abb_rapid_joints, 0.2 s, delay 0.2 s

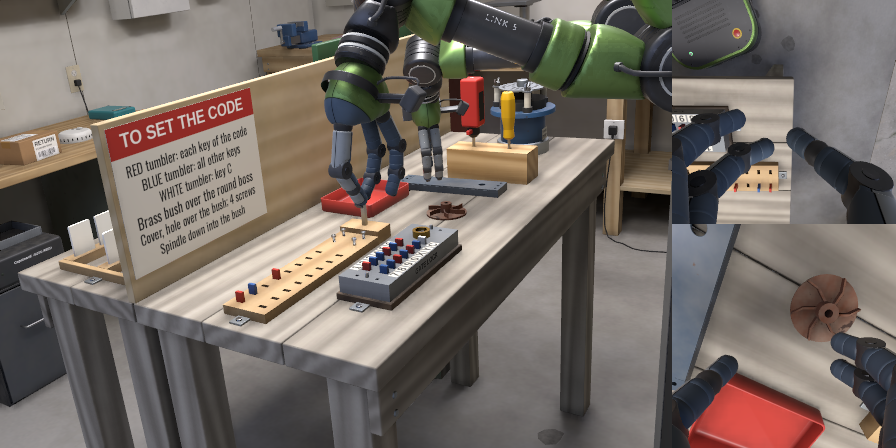R joints 3 -17 107 -38 -83 -102, 356 -300 86, -4 1 -100, -20 98 2, 73, tips 0 -45 145, 12 44 147, -12 44 147. L joints 4 -17 131 -34 -91 -128, 367 303 232, 0 0 -100, 44 90 0, 20, tips 0 11 145, 12 -38 147, -12 -15 147. Torso joints 776. Base. Camera 197 1098 490, 24 -91 -34, -97 -22 -10
T_ROB_R: MoveAbsJ [2.6,-16.8,106.9,-38.3,-82.7,-102.3], vmax, fine, tool0;
T_ROB_R: g_MoveTo 72.7;
T_ROB_R: Set_thumb [0.0,-45.4,145.4];
T_ROB_R: Set_index [11.5,44.3,146.7];
T_ROB_R: Set_middle [-11.5,44.3,146.7];
T_ROB_L: MoveAbsJ [4.2,-16.7,131.3,-33.7,-91.3,-128.1], vmax, fine, tool0;
T_ROB_L: g_MoveTo 19.8;
T_ROB_L: Set_thumb [0.0,10.7,145.3];
T_ROB_L: Set_index [11.5,-37.9,146.6];
T_ROB_L: Set_middle [-11.5,-14.5,146.6];
Set_torso [775.8];
Set_base [0.0,0.0,0.0];

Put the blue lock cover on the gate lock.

T_ROB_R: MoveAbsJ [23.5,-9.4,98.0,-40.1,-85.2,-93.4], vmax, fine, tool0;
T_ROB_R: g_MoveTo 73.2;
T_ROB_R: Set_thumb [0.0,-45.7,145.3];
T_ROB_R: Set_index [11.5,44.1,147.0];
T_ROB_R: Set_middle [-11.5,44.7,146.8];
T_ROB_L: Set_thumb [0.0,11.3,145.5];
T_ROB_L: Set_index [11.5,-37.5,146.6];
T_ROB_L: Set_middle [-11.5,-14.4,146.6];
